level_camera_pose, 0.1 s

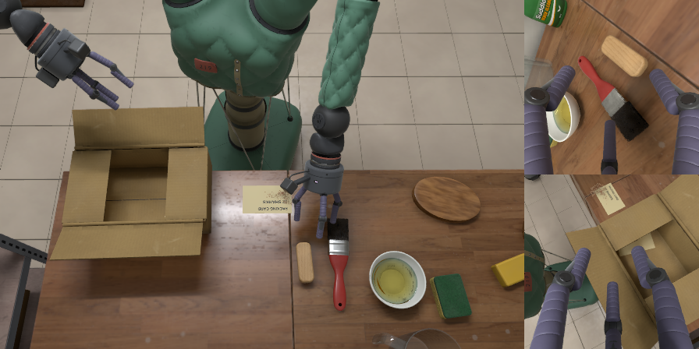R -289 715 468, 67 69 -28, -7 -32 -94, 50. L 129 906 249, -7 69 -72, -87 31 38, 84. Camera 1019, 1 93 38, 100 -1 0
R428679367567569472493468406050 L532727312493569428413531538084

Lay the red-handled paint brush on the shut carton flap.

L536728312494567426413533537084
